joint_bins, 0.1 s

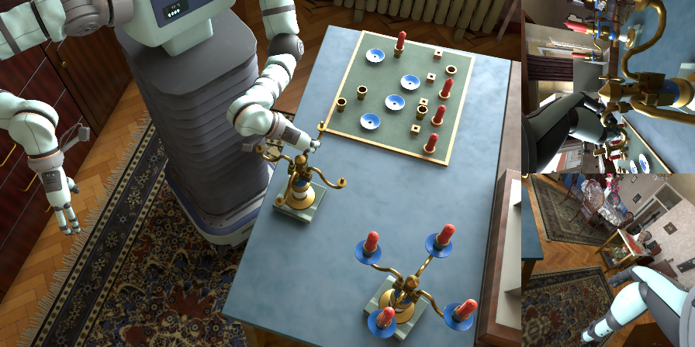R joints -29 90 31 125 84 -80 81, 360 -471 336, 0 0 -100, 90 -43 0, 81, tips 12 -8 104, 17 86 105, 4 87 105. L joints 40 -4 -40 82 36 -162 109, 460 73 206, -11 60 -79, -95 -31 -10, 0, tips 13 -32 105, 18 -48 106, 3 -41 104. Torso joints 352. Base. Camera 986 -366 1258, -44 24 -87, 57 82 -6

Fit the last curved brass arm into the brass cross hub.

128 128 128 128 128 128 128 255 128 128 128 128 128 128 128 128 128 129 129 126 127 133 126 132 0 128 128 128 128 128 128 128 128 128 128 128 128 128
